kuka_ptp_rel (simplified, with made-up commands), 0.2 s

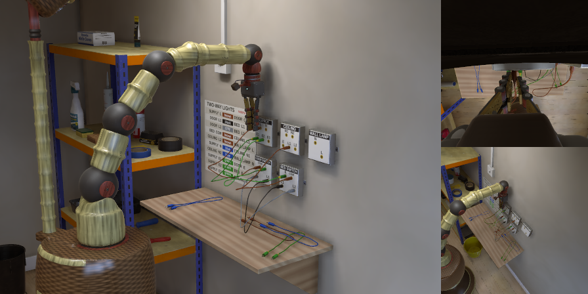R joints 18 23 9 61 0 84 2, 674 -205 380, 4 -2 -100, -35 -94 0, 10. Torso joints 199. Base. Camera -1266 -1382 854, 80 55 -24, 57 -82 0

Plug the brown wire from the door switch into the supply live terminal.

PTP_REL {A1 -0.02, A2 0.91, A3 -0.31, A4 -1.06, A5 -0.01, A6 0.48, A7 0.02}
GRIP(0.1)
